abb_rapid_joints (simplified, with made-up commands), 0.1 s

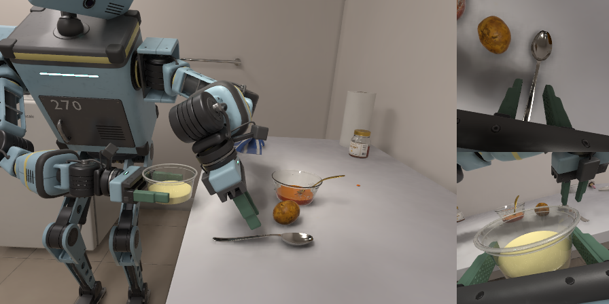R joints 76 -16 -69 61 -63 17 -84, 459 351 792, 11 99 0, 99 -11 0, 103. L joints 104 51 -65 74 46 -105 104, 597 528 802, -2 51 -86, 100 1 -2, 32. Torso joints 297. Camera 1107 474 1074, -96 1 -28, -1 100 5
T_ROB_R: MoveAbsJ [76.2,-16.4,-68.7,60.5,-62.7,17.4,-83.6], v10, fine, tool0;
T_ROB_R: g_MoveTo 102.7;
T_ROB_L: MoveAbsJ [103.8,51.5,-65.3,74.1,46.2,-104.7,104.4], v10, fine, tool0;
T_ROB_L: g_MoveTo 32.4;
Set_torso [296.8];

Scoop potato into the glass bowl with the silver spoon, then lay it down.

T_ROB_R: MoveAbsJ [76.2,-16.3,-68.7,60.6,-62.7,17.4,-83.6], v10, fine, tool0;
T_ROB_R: g_MoveTo 97.2;
T_ROB_L: MoveAbsJ [101.6,51.2,-65.3,73.7,45.5,-102.5,105.2], v150, fine, tool0;
